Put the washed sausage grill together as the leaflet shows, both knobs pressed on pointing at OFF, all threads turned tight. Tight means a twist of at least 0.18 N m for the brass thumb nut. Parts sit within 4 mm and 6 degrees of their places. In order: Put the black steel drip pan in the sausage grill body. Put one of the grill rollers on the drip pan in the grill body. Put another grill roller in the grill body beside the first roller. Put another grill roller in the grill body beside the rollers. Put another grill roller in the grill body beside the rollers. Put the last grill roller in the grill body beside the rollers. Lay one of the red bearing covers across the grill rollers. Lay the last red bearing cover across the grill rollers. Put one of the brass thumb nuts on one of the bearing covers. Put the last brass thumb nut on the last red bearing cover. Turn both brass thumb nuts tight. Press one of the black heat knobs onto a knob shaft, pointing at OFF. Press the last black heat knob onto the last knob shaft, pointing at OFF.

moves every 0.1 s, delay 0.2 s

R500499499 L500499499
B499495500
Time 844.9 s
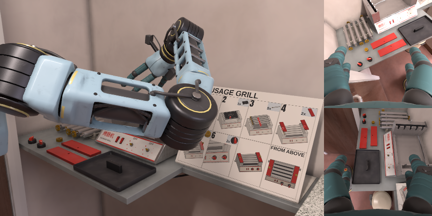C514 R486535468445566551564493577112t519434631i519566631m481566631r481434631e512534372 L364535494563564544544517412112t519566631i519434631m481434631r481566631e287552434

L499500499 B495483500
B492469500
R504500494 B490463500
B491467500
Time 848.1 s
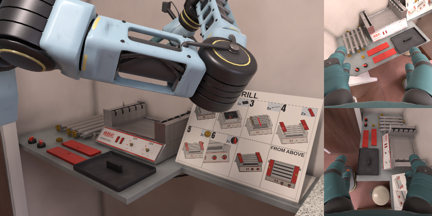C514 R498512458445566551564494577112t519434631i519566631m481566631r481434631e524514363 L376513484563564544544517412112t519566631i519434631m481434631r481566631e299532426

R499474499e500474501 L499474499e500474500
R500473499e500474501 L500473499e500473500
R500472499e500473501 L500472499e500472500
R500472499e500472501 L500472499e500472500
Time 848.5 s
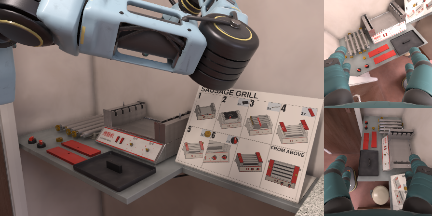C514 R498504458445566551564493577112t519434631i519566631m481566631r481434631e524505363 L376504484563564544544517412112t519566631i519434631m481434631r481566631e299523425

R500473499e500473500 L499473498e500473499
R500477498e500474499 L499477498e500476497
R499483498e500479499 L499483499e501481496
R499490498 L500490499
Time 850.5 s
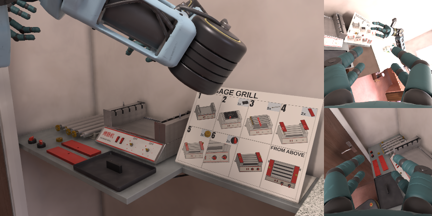C514 R483510470434536566575536555049t519469632i519534632m481534632r481466632e518506359 L407488463598522498517419444049t519531631i519466631m481466631r481534631e311524421

R488516504496513523500t500505499i500494499m500494499r500506499 L515485489458502484500t500495500i500506500m500506500r500494500
R489514503496514523500t500513496i500481495m500481495r500519495 L513487493458502485500t500498499i500503499m500503499r500497499
R491514502495514523500t500504499i500494499m500494499r500506499 L512488495458502485500t500493498i500509497m500509497r500491497
R492513500495514523500t500497501i500502501m500502501r500498501 L511490498458503486500t500499500i500502500m500502500r500498500
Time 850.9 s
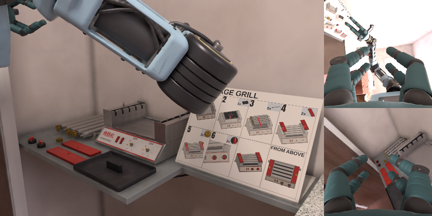C514 R478516472437522574569559542036t519475631i519527631m481527631r481473631e514513356 L413483459600498491497401487029t519522631i519477632m481477632r481523632e317529418

R494513499495513523500t500493502 L510492500457503487500
R496513499495513523500 L510494503457503489500t500503501i500498501m500498501r500502501e513509485
R497513498494513523500 L509497505457503489500e511508485
R498513497494513523500i500501500m500501500r500499500 L509500507457503490500e508506486
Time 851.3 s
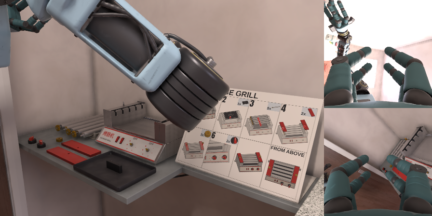C514 R476520473445511583556578527034t519475631i519525631m481525631r481476631e511517351 L417480459597477495481408535024t519520631i519480631m481480631r481520631e322533413

R499513496493514523500 L509503508457504491500e504504488
R500513495493514522500 L508507509456504492500e501502489
R501514495493514522500 L508510510456504492500
R502515493493513522500 L508514510456503493500
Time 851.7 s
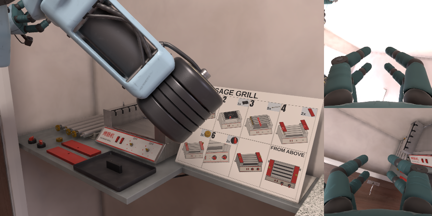C514 R476524472456505590537592513036t519474631i519526631m481526631r481474631e508521347 L420479462593465505473439575026t519521631i519479631m481479631r481521631e325535408

R503515493493514522500 L509517510456503493500
R503516491492514522500 L509521509456503494500
R503517491492514522500 L509525509456503494500
R503518489491514522500 L509529508456503495500
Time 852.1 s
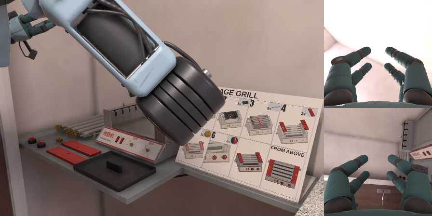C514 R477529471470504595513599500036t519474631i519526631m481526631r481474631e508520344 L423484466590462520473487595026t519521631i519479631m481479631r481521631e324535405

R503519488491514521500 L510532506456503496500
R503520487490514521500 L510535503455503496500
R503521487490513521500 L509539502455502497500
R502522485489513521500 L507544500455501498500
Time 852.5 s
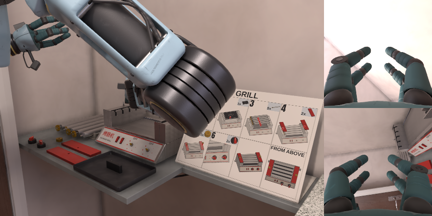C514 R479535467484509598487599489036t519474631i519526631m481526631r481474631e511517342 L427494469589469535477537590026t519521631i519479631m481479631r481521631e317531409

R502522484489514521500 L506549497455500500500
R501523481489514520500 L506552493455499501500
R500523480488514520500 L505554488455498502500
R499524478488514520500 L504555484456498503500
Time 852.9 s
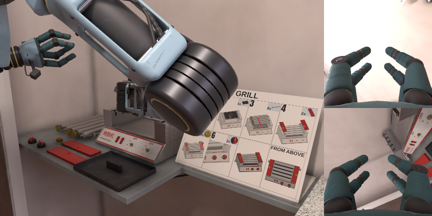C514 R480543463496519598462590481036t519474631i519526631m481526631r481474631e511516340 L430509470588486545481578560026t519521631i519479631m481479631r481521631e309521421

R497524477487514519500 L503556480456497504500
R496524476487514519500 L500558475456496505500
R494524475486514519500 L498559471456495506500e503501504
R493524473485514519500 L494560467456494508500
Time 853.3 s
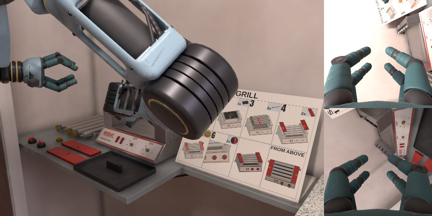C514 R481551456506534594440576476036t519474631i519526631m481526631r481474631e511516338 L432528465587512549479597514026t519521631i519479631m481479631r481521631e308520424

R492524471485513518500 L491560463457492510500
R490524468484513517500 L487559459457491511500
R489523466483513517500 L483558455458490513500
R486522464483513517500 L477557452459489515500
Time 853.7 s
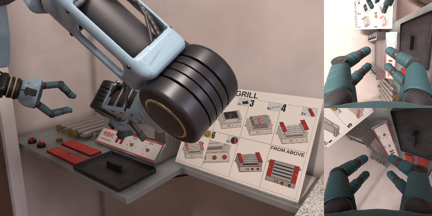C514 R479560447511551585422557476036t519474631i519526631m481526631r481474631e510516335 L430549454581541542474589463026t519521631i519479631m481479631r481521631e309521424

R485521463482513516500 L472555449461488517500
R483520461481512515500 L467552447463487520500e499504488
R482517460481511514500 L463548446465486521500e499503488
R483514462482510513500 L459543447468486523500
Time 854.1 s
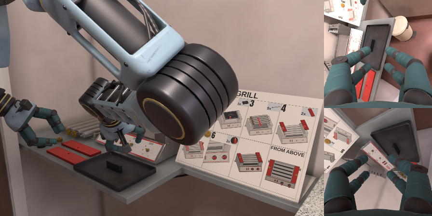C514 R475568434512569571409537479036t519474631i519526631m481526631r481474631e510516333 L423568438568569526470558424026t519521631i519479631m481479631r481521631e309523420

R485511466484508511500 L457537449471486523500
R486508469486507509500 L457531453475487523500
R488507473487506507500 L460525459479489521500
R492504481491504505500 L472516473487493515500
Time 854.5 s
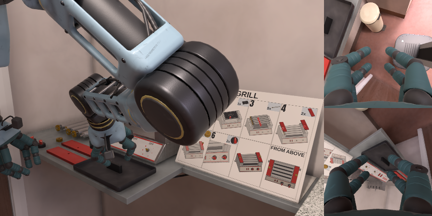C514 R470573422508583555403520484036t519474631i519526631m481526631r481474631e509515331 L410583420546588505475519405026t519521631i519479631m481479631r481521631e309523416

L485508486493496508500
R498500496
hold
hold
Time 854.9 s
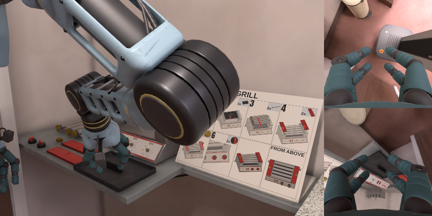C514 R468575415506589546402513487036t519474631i519526631m481526631r481474631e509514330 L401588410532594494482500402026t519521631i519479631m481479631r481521631e308524412

hold
hold
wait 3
B502501498
B509502492
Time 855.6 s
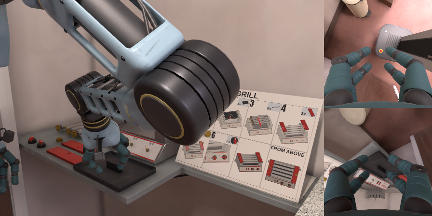C514 R467575415506589546402513487036t519474631i519526631m481526631r481474631e509514330 L401589410532595494482499402026t519521631i519479631m481479631r481521631e308524412

B519505482
B529508473
B538510464
B546511457
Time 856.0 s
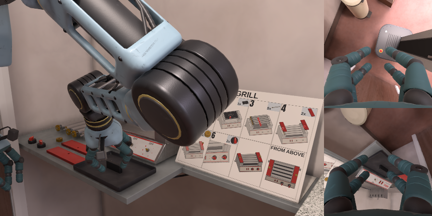C514 R470574417507588546401513490036t519474631i519526631m481526631r481474631e509514331 L403588414532595493479500402026t519521631i519479631m481479631r481521631e310524418

B552512451
B556513447
B560514444
B561514442
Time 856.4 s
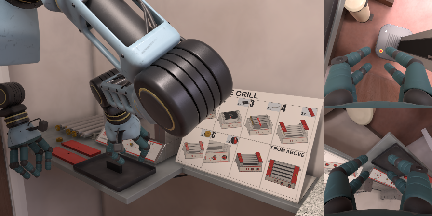C514 R482574428513589544401513503036t519474631i519526631m481526631r481474631e509514336 L415589435531595489466500406026t519521631i519479631m481479631r481521631e322524447

B561514443
R500500500 B559514445
B555513448
B549511453
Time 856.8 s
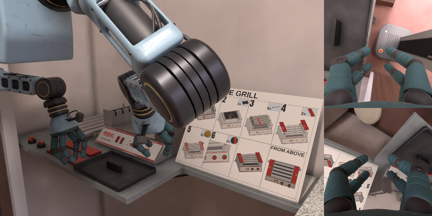C514 R499575439521589541403513520036t519474631i519526631m481526631r481474631e510514343 L434589457528595483451499413026t519521631i519479631m481479631r481521631e344524485

B542510460
L498499497 B535509467
B526507476
B516504485
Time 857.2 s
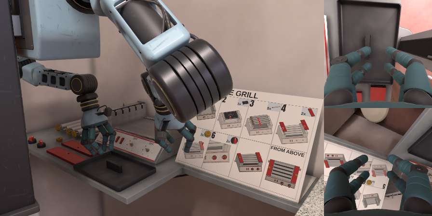C514 R513575446526589538406513533036t519474631i519526631m481526631r481474631e511514349 L452589471526595480439499420026t519521631i519479631m481479631r481521631e367524513

hold
hold
L498501497 B500500500
L500511497
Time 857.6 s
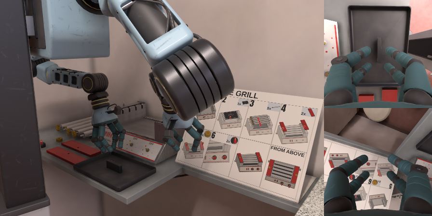C514 R517575447527589537408513536036t519474631i519526631m481526631r481474631e512514351 L457589475525595479436499423026t519521631i519479631m481479631r481521631e376524522

L504523497
L505531497
L504533496501500499500
L502528496501500499500
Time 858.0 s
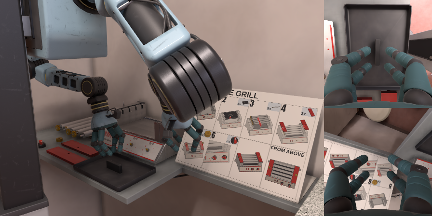C514 R517575447527589537408513536036t519474631i519526631m481526631r481474631e512514351 L457593474525595479436500423026t519521631i519479631m481479631r481521631e377525521

L501522496
L500513498
hold
L500502500
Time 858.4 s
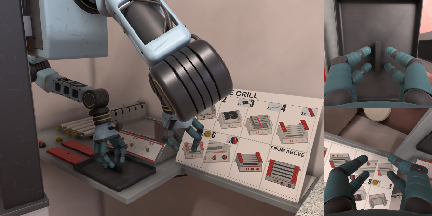C514 R517574447527589537408513536036t519474631i519526631m481526631r481474631e512514352 L458602473525595480436500423026t519521631i519479631m481479631r481521631e379528517

Lt500495500i500505500m500505500r500495500
hold
Lt500495500i500505500m500505500r500495500
Lt500495500i500505500m500505500r500495500
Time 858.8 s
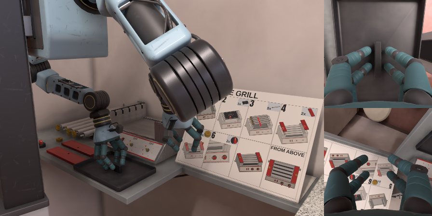C514 R517575447527589537408513536036t519474631i519526631m481526631r481474631e512514351 L459603473525595480436501423022t519519631i519481631m481481631r481519631e379528517

Lt500495500i500505500m500505500r500495500
Lt500495500i500505500m500505500r500495500
Lt500495500i500505500m500505500r500495500
Lt500498499i500502499m500502499r500498499
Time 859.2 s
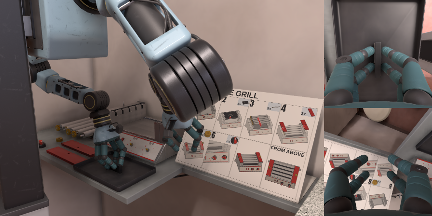C514 R517575447527589537408513536036t519474631i519526631m481526631r481474631e512514351 L459603473525595480436501423010t519513631i519486631m481486631r481513631e379528517

Lt500490495i500515493m500515493r500485493
Lt500481490i500528484m500528484r500473484
Lt500476486i500535476m500535476r500465477
hold
Li500534477m500534477r500467478
hold
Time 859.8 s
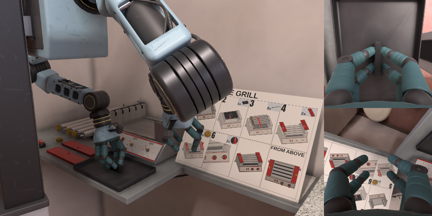C514 R517575447527589537408513536036t519474631i519526631m481526631r481474631e512514351 L459603473525595480436501423005t519510630i519489631m481489630r481511630e379528517

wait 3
L499499500
hold
hold
L499487500
L499477500501502500500
L500471501503508499500
L502472502506515498500
L506469504510524496500
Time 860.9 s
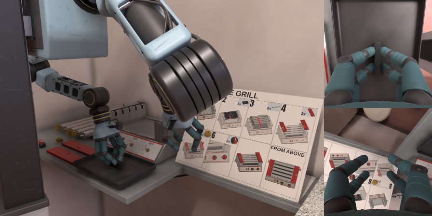C514 R517575447527589537408513536036t519474631i519526631m481526631r481474631e512514351 L458599473525595480436501424005t519510630i519489631m481489630r481511630e379528517

L509466508514532494500
L512464511516537493500
L513465513517539493500
L514466515517540494500e525494523
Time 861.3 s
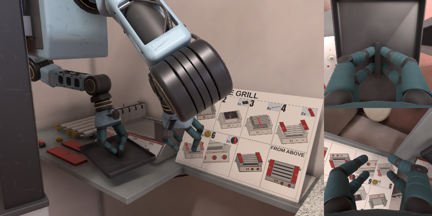C514 R517575447527589537408513536036t519474631i519526631m481526631r481474631e512514351 L461589475525596485417513445005t519510630i519489631m481489630r481511630e381527522

L514468517517540495500e527492523
L514470518517541496500
L514472519517541497500
L513474521518541499500
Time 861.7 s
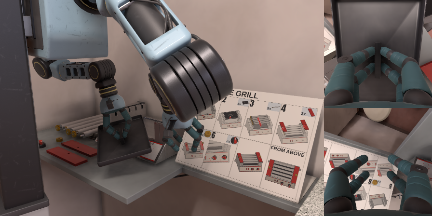C514 R517575447527589537408513536036t519474631i519526631m481526631r481474631e512514351 L465578480526596492404525491005t519510630i519489631m481489630r481511630e389525529

L512476522518540501500
L511478524517540503500
L510480524516540505500
L509482526515541508500
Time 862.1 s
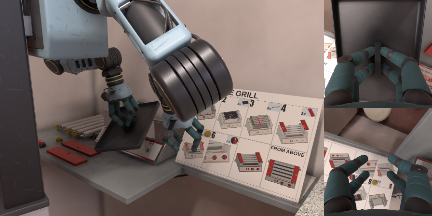C514 R517575447527589537408513536036t519474631i519526631m481526631r481474631e512514351 L470569488524597500411522541005t519510630i519489631m481489630r481511630e397521536

L508484528514541510500
L508487530513540512500t500478488
L507489532512540513500
L508491535510540515500
